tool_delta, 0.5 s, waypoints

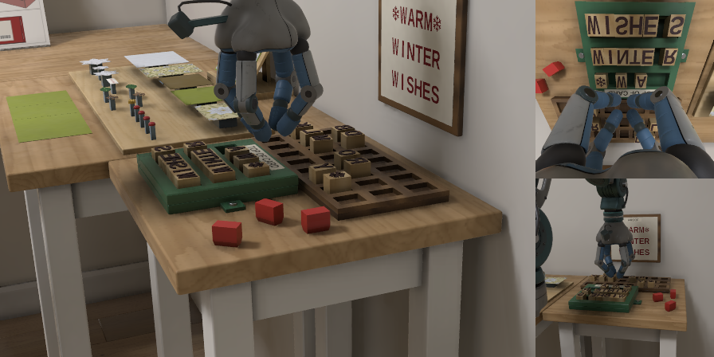R -7 267 975, 5 100 2, 42 -4 91, 20, tips 0 -21 155, 18 0 154, 0 18 154, -18 0 154. Base. Camera 337, -1 33 94, 100 4 0

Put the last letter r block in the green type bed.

R406506504504504503505t500497503i506500504m500506504r494500504 B500500500
